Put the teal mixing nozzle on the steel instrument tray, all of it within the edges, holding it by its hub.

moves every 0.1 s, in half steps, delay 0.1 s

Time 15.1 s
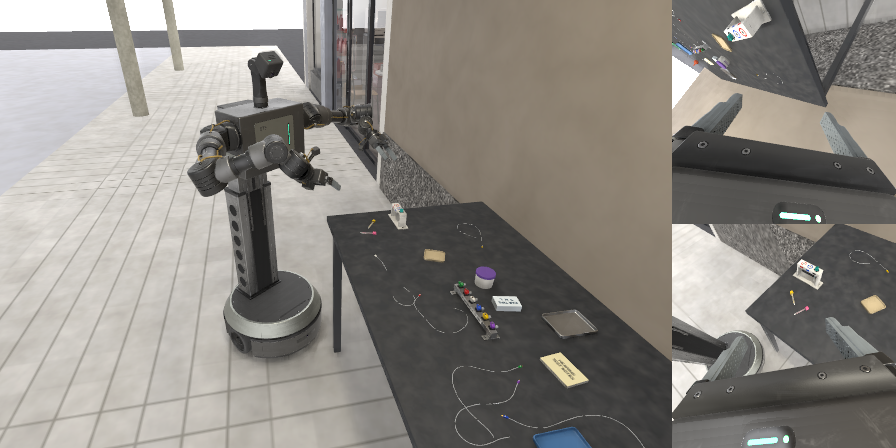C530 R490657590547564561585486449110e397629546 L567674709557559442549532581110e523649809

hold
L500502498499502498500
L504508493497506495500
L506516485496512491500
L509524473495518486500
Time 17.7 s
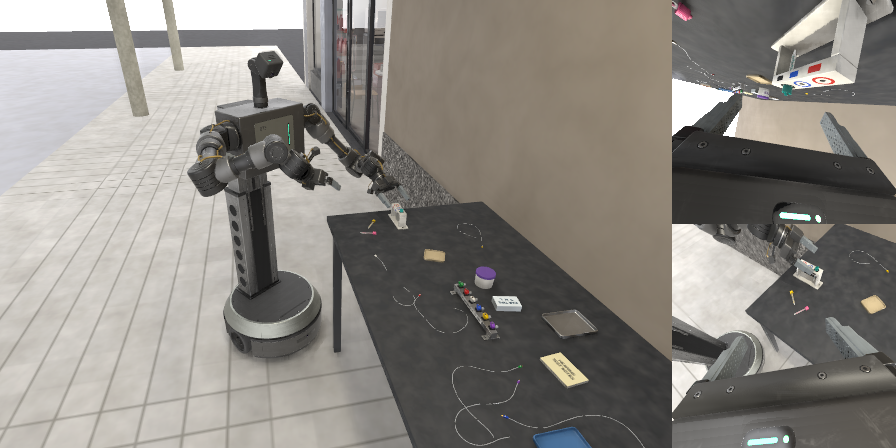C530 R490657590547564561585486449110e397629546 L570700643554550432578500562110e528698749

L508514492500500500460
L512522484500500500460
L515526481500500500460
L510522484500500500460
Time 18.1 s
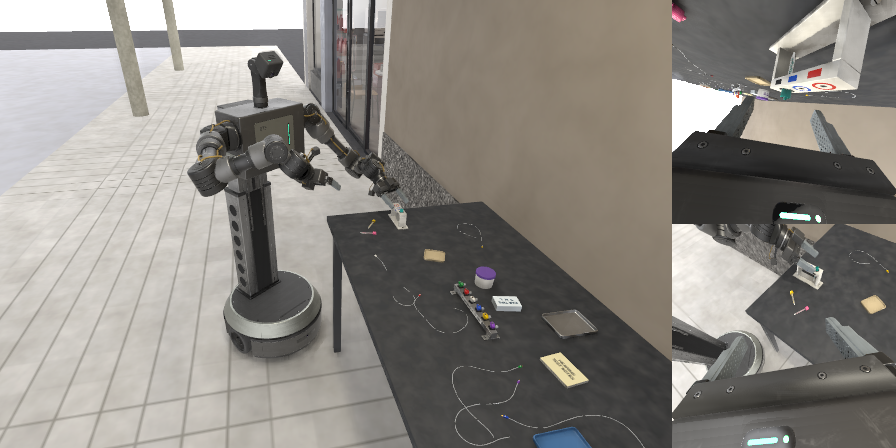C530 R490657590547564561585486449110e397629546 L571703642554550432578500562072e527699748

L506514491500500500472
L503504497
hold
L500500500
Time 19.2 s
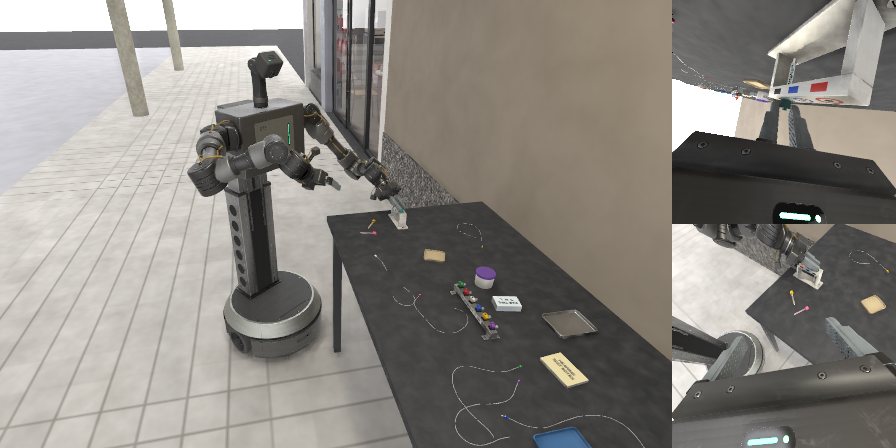C530 R490657590547564561585486449110e397629546 L573706639554550432578500562015e526701747

L500474500
L500456500e517486481
L500442500500500500504
L500432500
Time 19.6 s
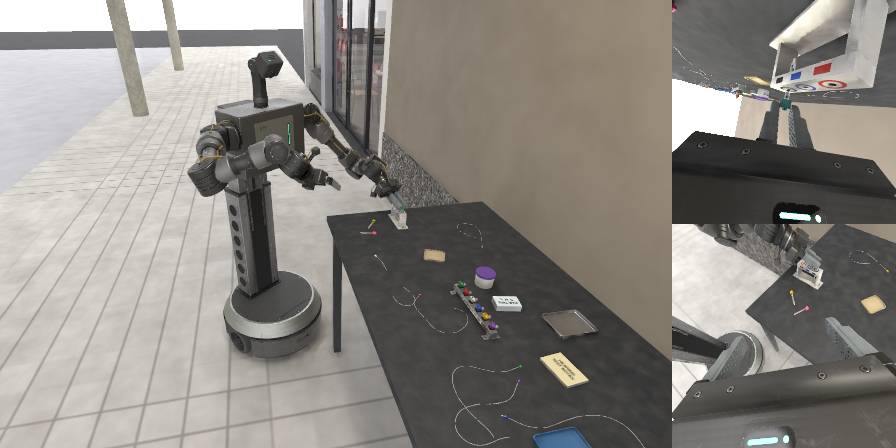C530 R490657590547564561585486449110e397629546 L573701639554550432578500562015e529699745

L499432498501500502500
L500450498507492514500e567430436
L503466495511486521500e590382435
L511480497517484523500e604336462
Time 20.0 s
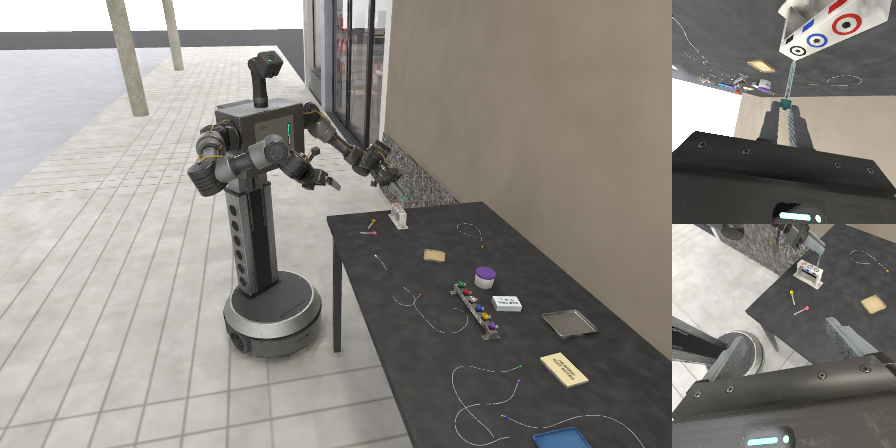C530 R490657590547564561585486449110e397629546 L573689639554551433578501563014e538690737

L518490502521484522500e594316478
L521494507522486520500e566334481
L523498506524484520500e543350467
L524502504525482523500e525360455
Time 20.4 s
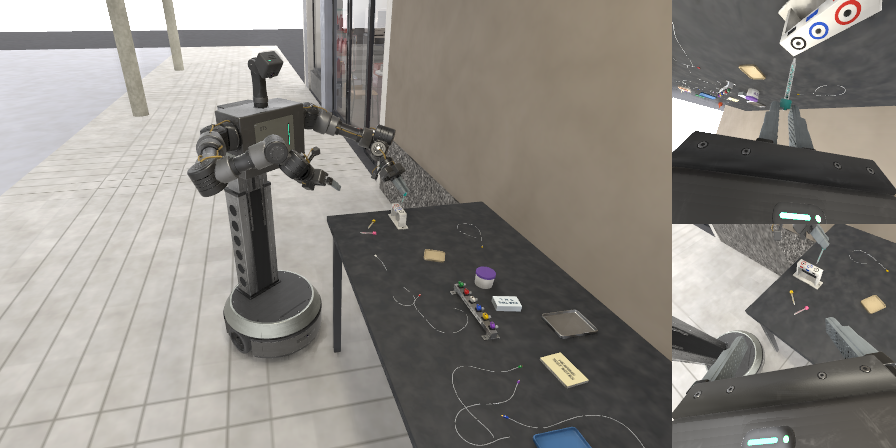C530 R490657590547564561585486449110e397629546 L575686638552567447569503572014e556657730

L527504500529480524500e511374439
L527506500529478524500e500396432
Re500502498 L523506499523474522500e491418434
L518506500516470520500e486434439
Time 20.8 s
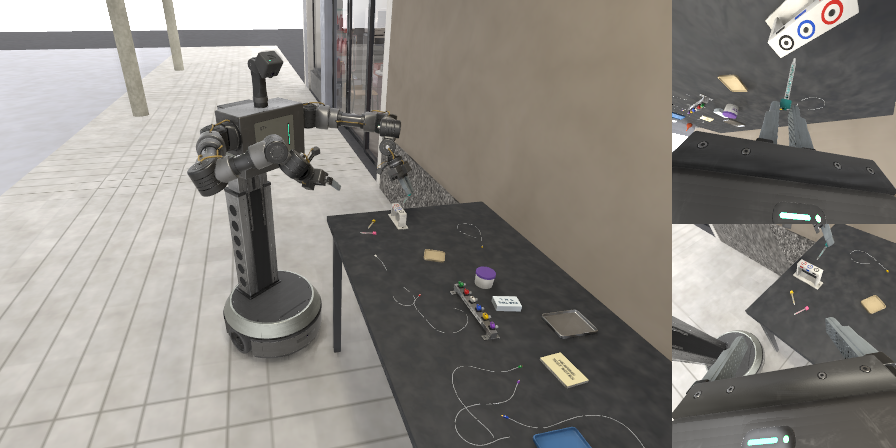C530 R490657590547564561585486449110e397629546 L581687639545583468558499581014e559632719

L514502501506466518500e487450454
L508502500497462514500e489464469
L504500499485452511500e492466482
L500500500474438512500e494460492
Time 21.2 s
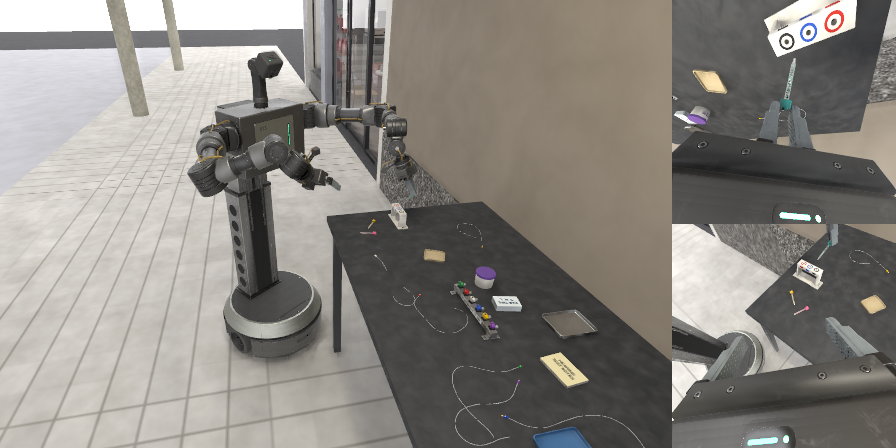C530 R490657590547564561585486449110e397629546 L584688639539590483537501593014e556621710

L498500501466422514500e494460499
L498500501459408517500e492456498
L500498500456400518500e491462494
L500498500456400518500e495482495
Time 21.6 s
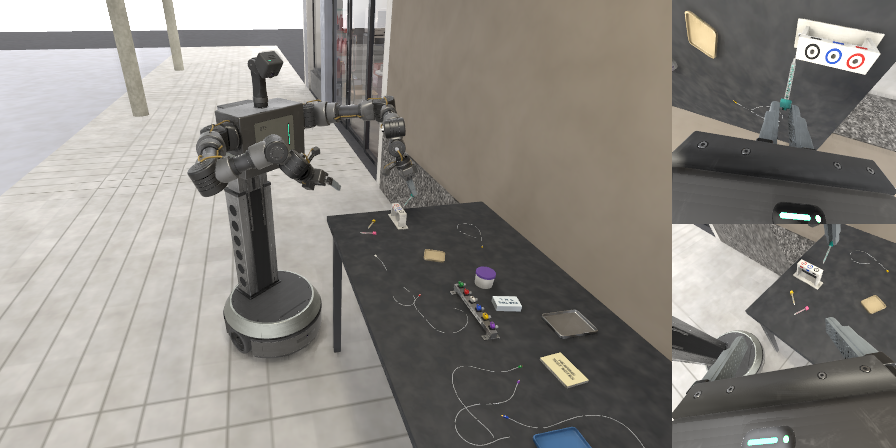C530 R490657590547564561585486449110e397629546 L584688639539590484484524596014e555612708

L500500500456398518500e499496498
L500500500456398518500e500500500
L500500500455398518500
L500500500456400518500e500500500
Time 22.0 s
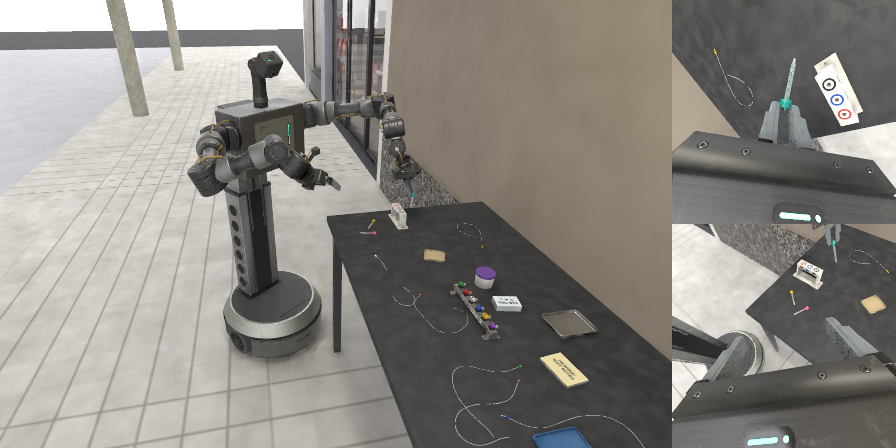C530 R490657590547564561585486449110e397629546 L584688639539591484423542549014e554610708

L500500502456398518500e499496498
L500498500456398518500e497492495
L498500500456398518500
L500500500457400516500e501506502
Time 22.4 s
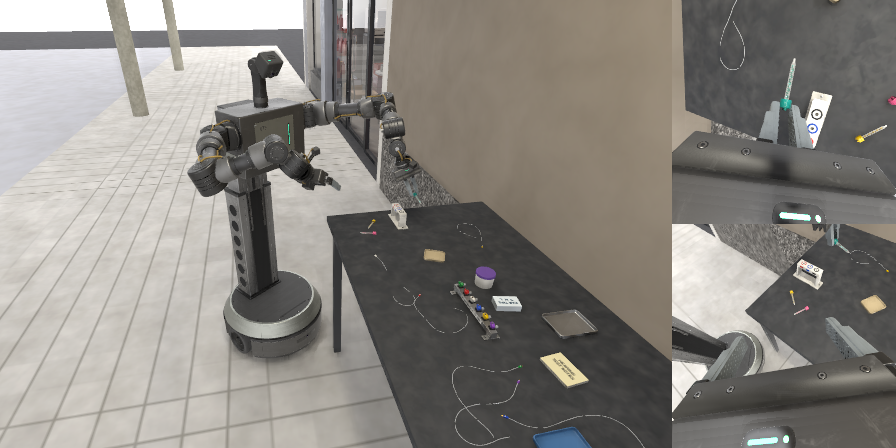C530 R490657590547564561585486449110e397629546 L584688639539591484410534473014e554610708

L500500502459408515500e500498500
L500500500464420514500
L498498500473440510500
L500500500482458508500
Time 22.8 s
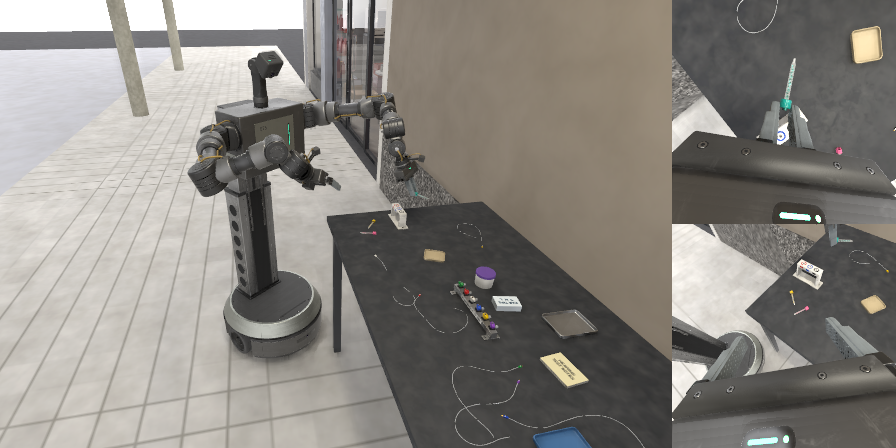C530 R490657590547564561585486449110e397629546 L584688639539591484445509417014e555611708

L500500500491478504500
hold
hold
L500500500500500500500
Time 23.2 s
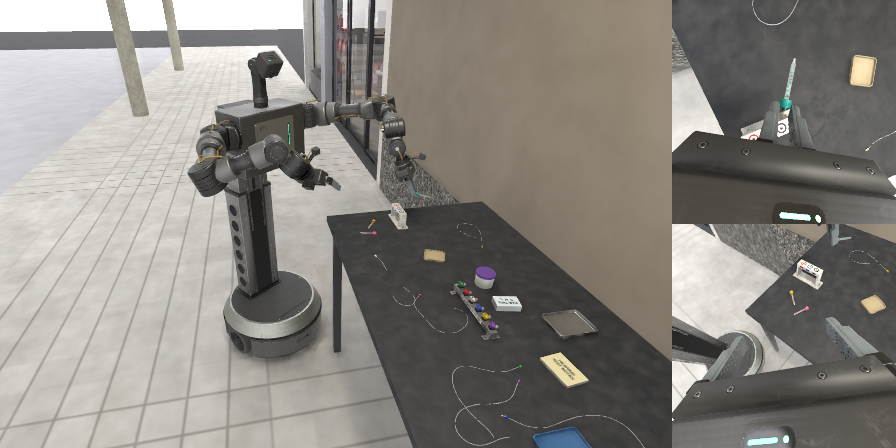C530 R490657590547564561585486449110e397629546 L584688639539591484463500407014e555612708

B500500496
B500500487
B500500477
R497500497 L497498497 B501500467
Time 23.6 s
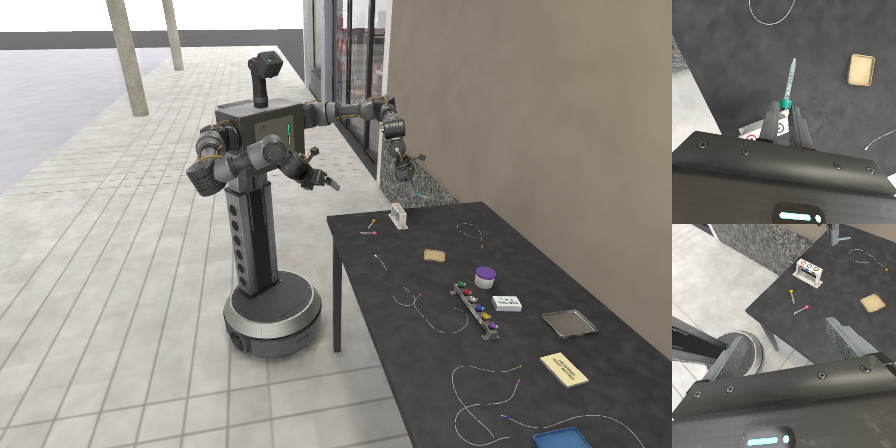C530 R488657589548564560584487448110e395629546 L584688636539591484461500408014e555612706

R495500497 B501500459
B501500451
L499500498 B501500444
B501500438
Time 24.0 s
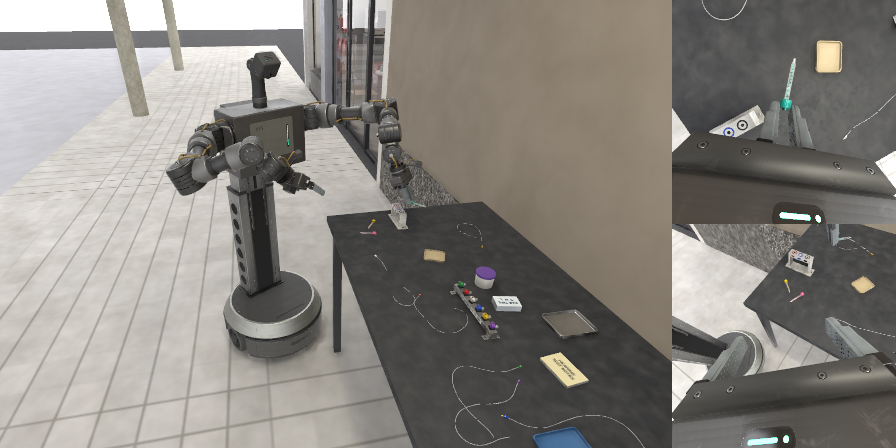C530 R474657579555564554577487438110e376629549 L575688615537591479450500413014e555612687

R498498500 B500500432
R496500499 L498498500 B501500427
B501500423
L498498500 B501500421
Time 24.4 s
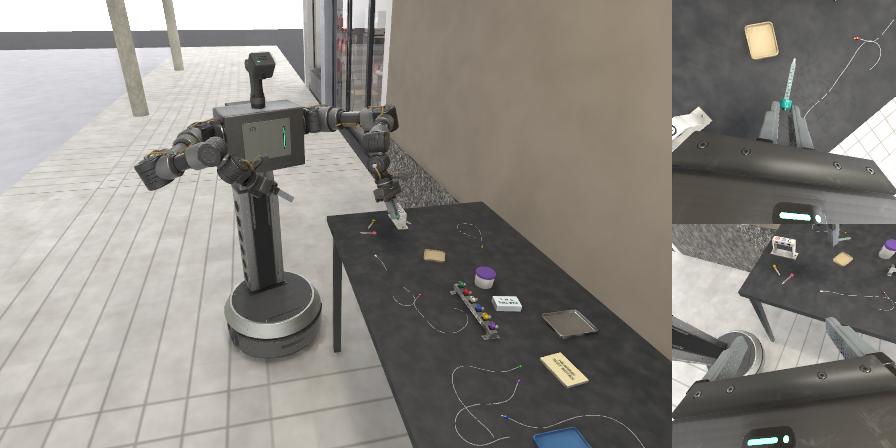C530 R452657570563564544565487425110e346629559 L557688586532591473436500423014e549612657

B501500421
R500498502 B501500421
B501500423
B501500425
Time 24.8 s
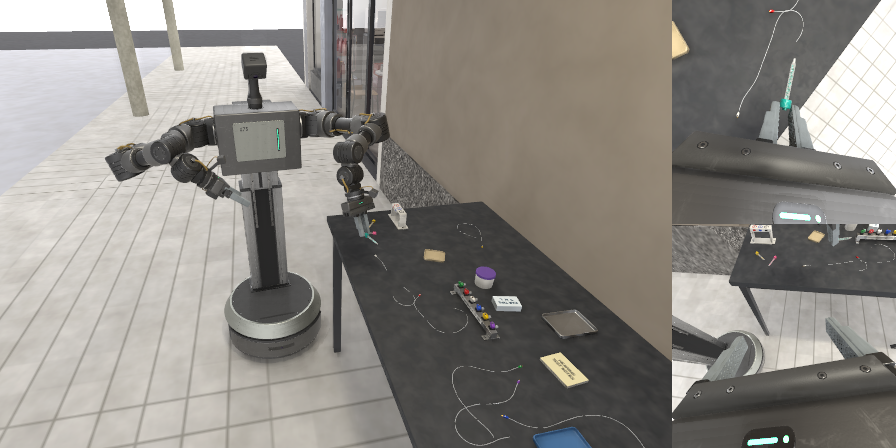C530 R416657562573564525542487410110e314629578 L521688550524591465417500444014e535612624

B501500430
B501500435
B501500440
B501500448
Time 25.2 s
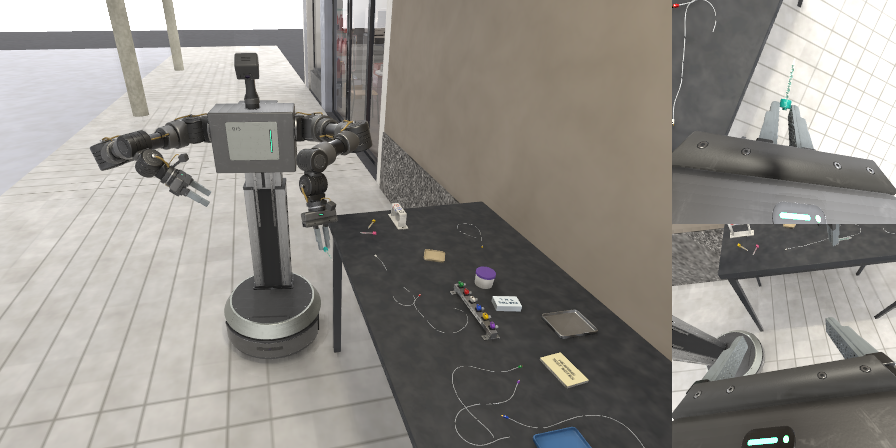C530 R386657564576564508522486403110e290629601 L486688529516591461407500463014e516612598

B501500456
R504500501 L504500501 B501500464
B500500473
R504500499 L504500501 B500500483
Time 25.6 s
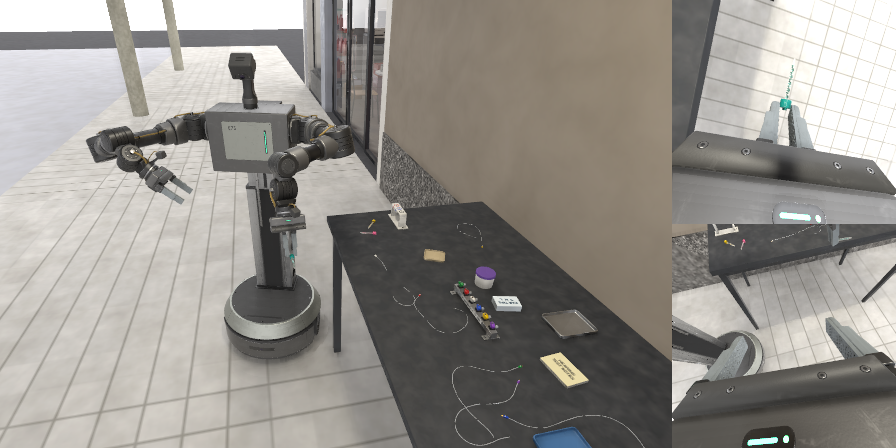C530 R367657568577564497508486401110e278629619 L461688519510591459403500477014e501612583

R504498499 L506500501 B500500492
B502500500
B507500506
B513500511
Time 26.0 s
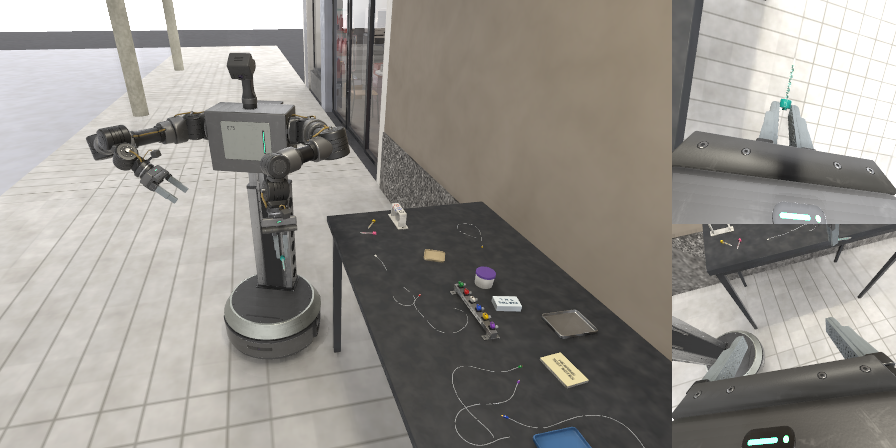C530 R363657569577564495505486401110e276629622 L457687518509591459402500480014e498612581

B518500515
B523500519
B528501523
R502500500 L502500500 B534501528
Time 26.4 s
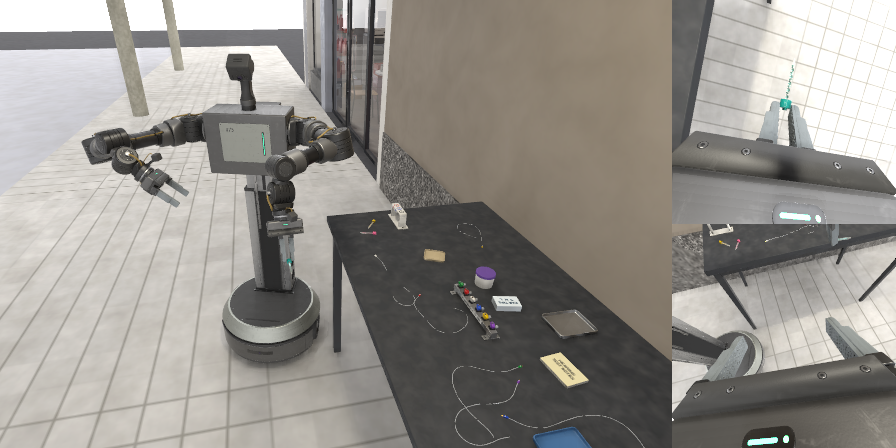C530 R368657560577564498509486401110e278629609 L463688512511591459403500476014e502612577

R505502497 B539501530
L502502499 B544501533
R501502496 B547502538
B551502542
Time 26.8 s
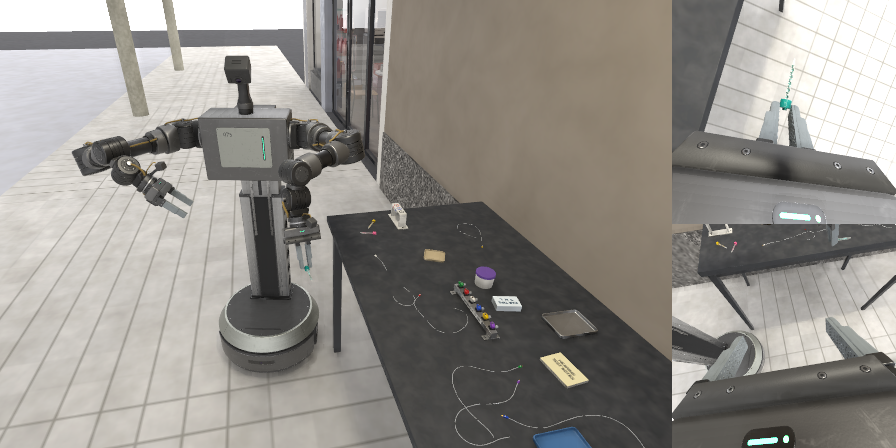C530 R380657540577564505518486403110e285629580 L479687501514591460406500467014e511612569

B555502543
B559503546
L502502499 B561503549
B565503550
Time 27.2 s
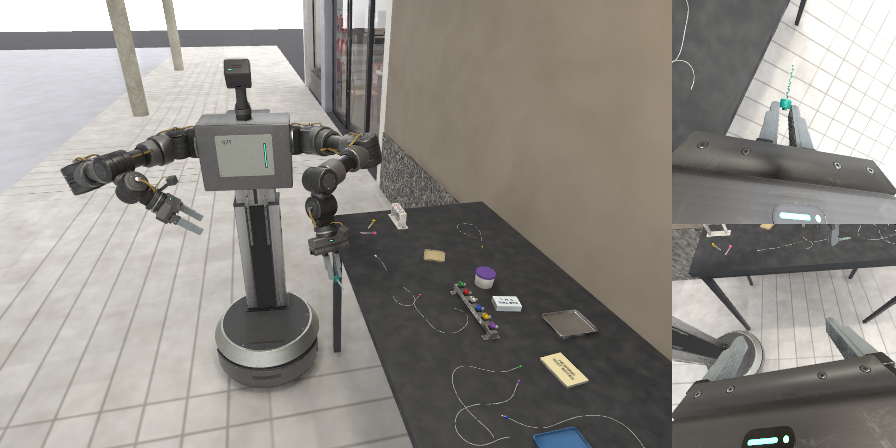C530 R399657513575564516531486406110e300629540 L503687489520591463411500454014e526612561

B567503551
B568504554
B568504555
R503498503 B570504555
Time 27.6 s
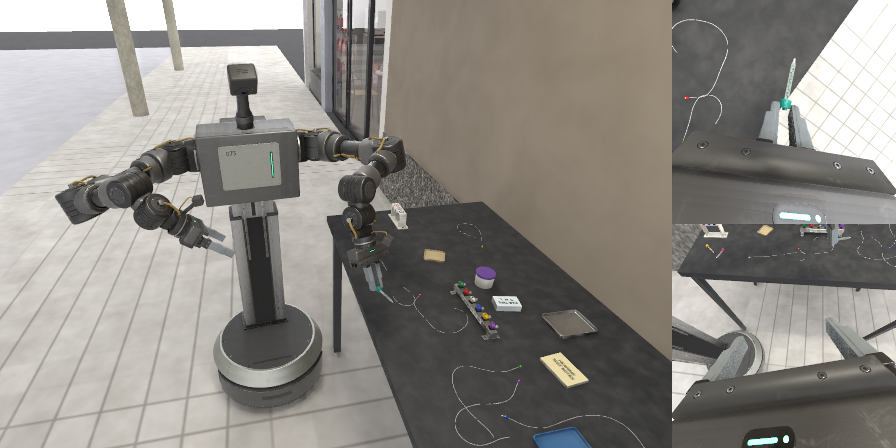C530 R427657484572564528546487412110e325629495 L534688477526591466420500440014e544612552

B571504554
B570504555
B570504555
B568504553
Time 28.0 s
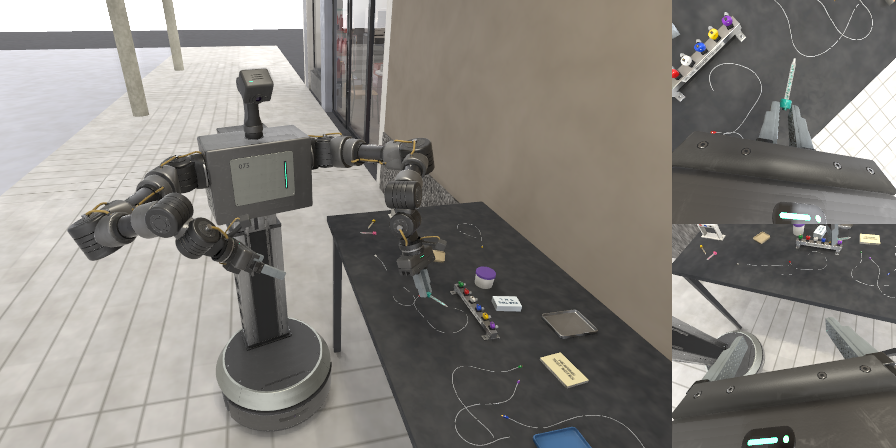C530 R463657459566564540561486422110e360629452 L568688471531591471432500427014e566612547

B567504552
B567504552
B563503549
B560503546
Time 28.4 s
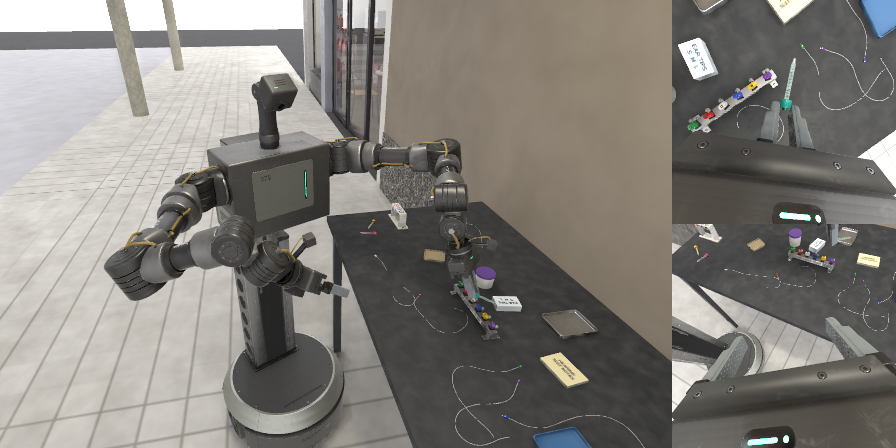C530 R495657444559564549572486432110e400629417 L598687471535591476443500418014e587612545

B557503545
B554503543
B551502539
R500500502 B546502535
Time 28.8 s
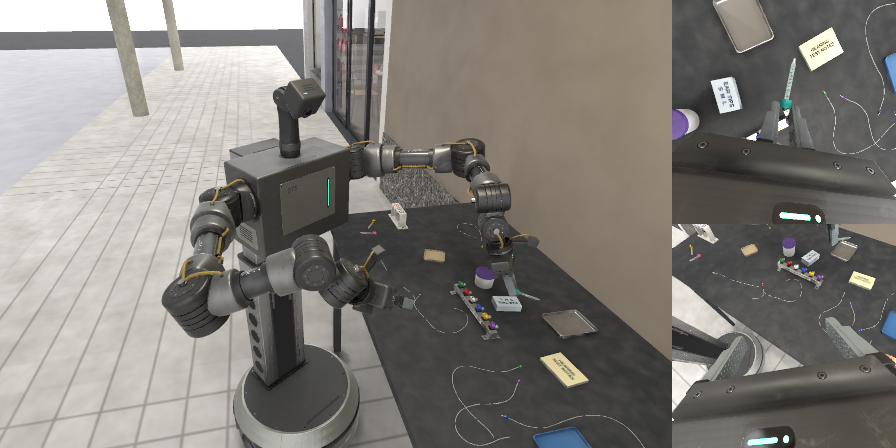C530 R534657432550564558582487445110e439629393 L630688475538591482458500409014e605612546

B542502533
B538502529
L498498501 B532501522
B527501518
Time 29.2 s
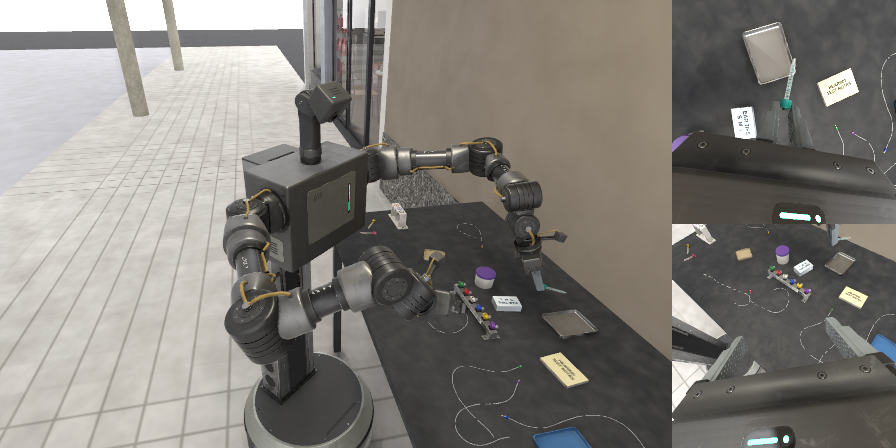C530 R560657427543564564588487454110e469629379 L651688481540591487468500405014e618612549

B522501515
R494498499 L497496497 B517501511
B511501507
B505500503
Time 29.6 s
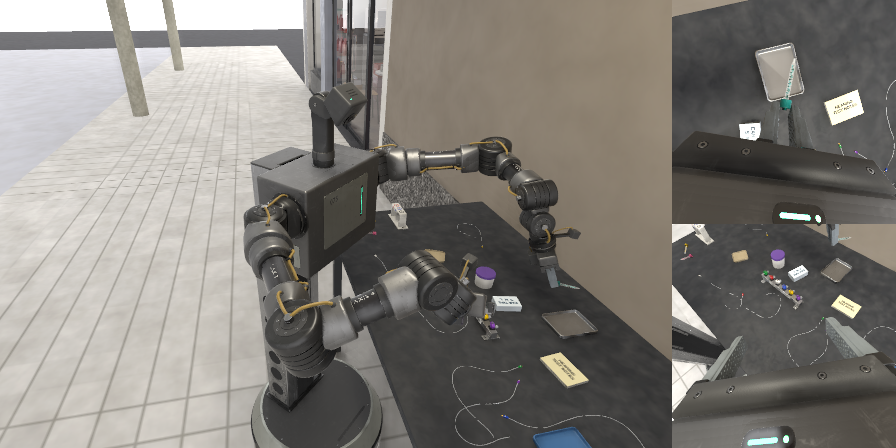C530 R573657426540564566590487458110e485629373 L662688484541591489473500404014e625612550

hold
hold
hold
hold
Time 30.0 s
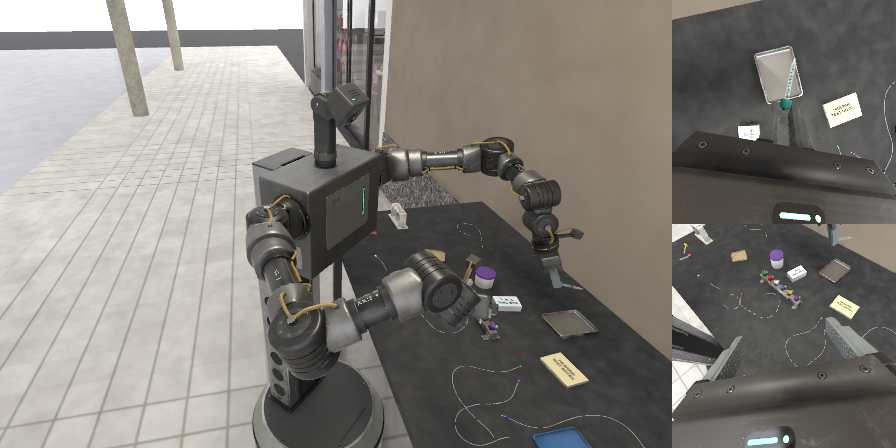C530 R574657425540564566590486459110e486629372 L662687484541591489473500404014e626612549

L502502500
hold
hold
hold
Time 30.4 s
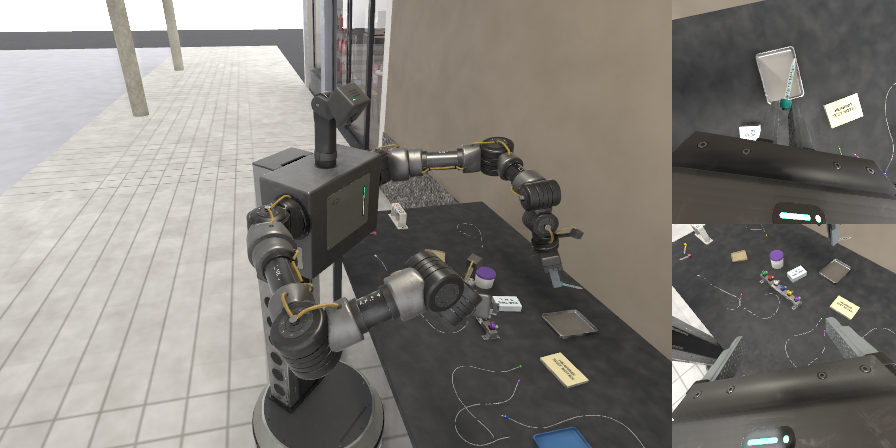C530 R574657426540564566590487459110e487629372 L663688484541591489473500404014e626612550

hold
R502500500
R500500500 L502502500
L506510499
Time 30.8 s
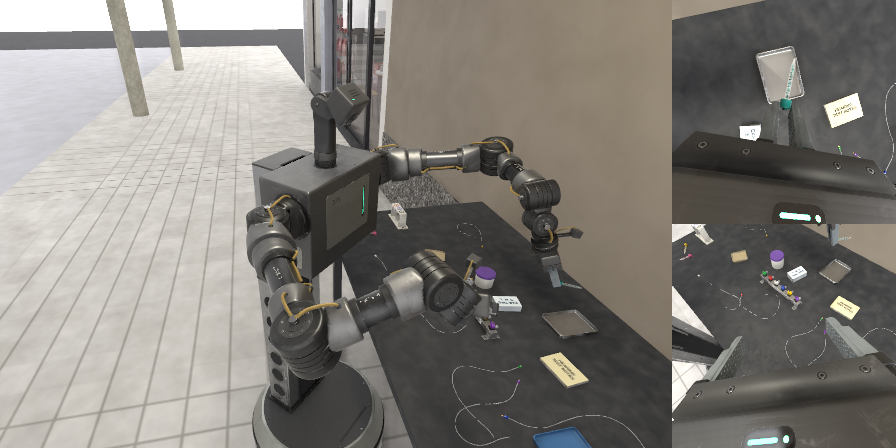C530 R574657426540564566590486459110e487629372 L663688485541591489473500404014e626612550

L513522497
L522542495
L533562492
L539580491
